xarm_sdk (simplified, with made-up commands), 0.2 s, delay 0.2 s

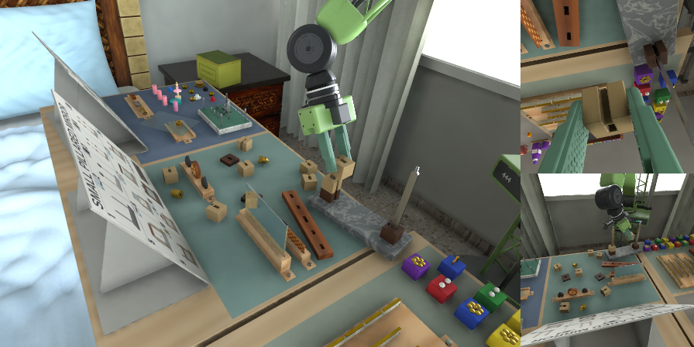R 748 120 185, -28 42 -86, -83 -56 0, 34. Base. Camera 957 686 585, -6 -80 -59, -100 4 4
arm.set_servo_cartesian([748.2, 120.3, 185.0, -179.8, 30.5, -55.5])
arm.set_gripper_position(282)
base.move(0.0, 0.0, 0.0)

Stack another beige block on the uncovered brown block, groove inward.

arm.set_servo_cartesian([673.3, 165.0, 229.7, -179.9, 30.9, -52.4])
arm.set_gripper_position(6)
